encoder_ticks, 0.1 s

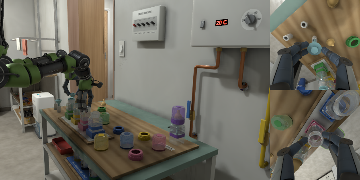R joints -16 -15 117 18 -67 151, 401 -102 127, -1 -2 -100, -74 -67 2, 37, tips 0 -27 145, 12 26 147, -12 27 146. L joints 17 -5 107 33 -78 125, 470 278 125, 1 0 -100, 79 -62 1, 33, tips 0 26 145, 12 -25 146, -12 -25 146. Torso joints 689. Base. Camera 11 -1039 400, 57 80 -18, 81 -58 2
1871,1873,3380,2249,1290,3766,37,0,-27,145,12,26,147,-12,27,146,2239,1989,3267,2419,1163,3470,33,0,26,145,12,-25,146,-12,-25,146,689,0,0,2048

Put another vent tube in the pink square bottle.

1870,1875,3408,2245,1262,3777,42,0,-30,145,12,28,146,-12,29,146,2208,1997,3376,2408,1065,3538,19,0,23,144,12,-22,146,-12,-23,146,689,0,0,2048
